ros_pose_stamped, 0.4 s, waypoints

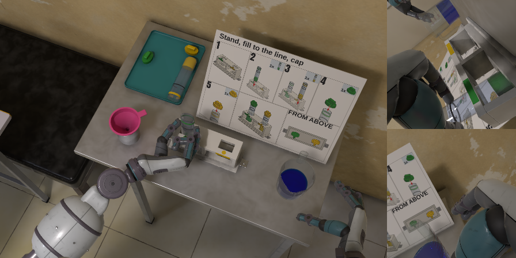R 694 -2 109, 11 84 -53, 99 -13 0, 119, tips 21 -12 152, 30 126 155, 6 129 154. L 581 401 126, 92 39 6, -39 92 0, 20, tips 21 -30 153, 23 -86 154, 9 -55 79. Camera 226 3 1281, 29 30 -91, 71 -70 -1
right_pose: {position: {x: 0.6936, y: -0.0025, z: 0.1088}, orientation: {x: -0.658, y: -0.577, z: -0.364, w: 0.317}}
right_gripper: {position: 0.1190}
right_thumb: {thumb_x: 0.0215, thumb_y: -0.0119, thumb_z: 0.1524}
right_index: {index_x: 0.0299, index_y: 0.1265, index_z: 0.1546}
right_middle: {middle_x: 0.0057, middle_y: 0.1286, middle_z: 0.1545}
left_pose: {position: {x: 0.5814, y: 0.4011, z: 0.1263}, orientation: {x: -0.137, y: 0.670, z: 0.143, w: 0.715}}
left_gripper: {position: 0.0202}
left_thumb: {thumb_x: 0.0215, thumb_y: -0.0302, thumb_z: 0.1530}
left_index: {index_x: 0.0225, index_y: -0.0861, index_z: 0.1544}
left_middle: {middle_x: 0.0088, middle_y: -0.0554, middle_z: 0.0786}

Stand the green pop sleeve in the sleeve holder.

right_pose: {position: {x: 0.6938, y: -0.0024, z: 0.1089}, orientation: {x: -0.658, y: -0.577, z: -0.364, w: 0.317}}
right_thumb: {thumb_x: 0.0214, thumb_y: -0.0121, thumb_z: 0.1531}
right_index: {index_x: 0.0299, index_y: 0.1283, index_z: 0.1548}
right_middle: {middle_x: 0.0057, middle_y: 0.1287, middle_z: 0.1545}
left_pose: {position: {x: 0.5757, y: 0.3983, z: 0.1263}, orientation: {x: -0.137, y: 0.670, z: 0.143, w: 0.715}}
left_gripper: {position: 0.0267}
left_thumb: {thumb_x: 0.0214, thumb_y: -0.0243, thumb_z: 0.1531}
left_index: {index_x: 0.0221, index_y: -0.0921, index_z: 0.1545}
left_middle: {middle_x: 0.0088, middle_y: -0.0549, middle_z: 0.0811}
